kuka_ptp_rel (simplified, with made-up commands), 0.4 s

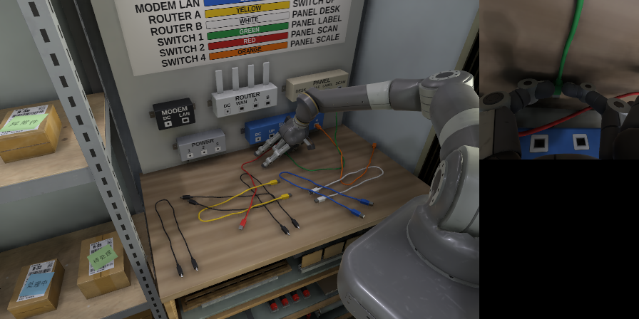R joints 62 91 69 77 -103 55 -86, 741 -257 7, 37 6 -93, 3 100 8, 9, tips 0 -18 158, 30 124 157, 0 14 161, -30 122 160. Torso joints 885. Base. Camera 2 438 711, 68 -44 -59, -56 -82 -4

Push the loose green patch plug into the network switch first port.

PTP_REL {A1 1.03, A2 -0.60, A3 -0.27, A4 2.21, A5 -0.59, A6 -0.35, A7 1.48}
GRIP(0.0)
SET_thumb({thumb_x 0.0, thumb_y 14.1, thumb_z -9.8})
SET_index({index_x 0.0, index_y -9.4, index_z 7.2})
SET_middle({middle_x 0.0, middle_y -19.0, middle_z -16.2})
SET_ring({ring_x 0.0, ring_y -12.7, ring_z 10.1})
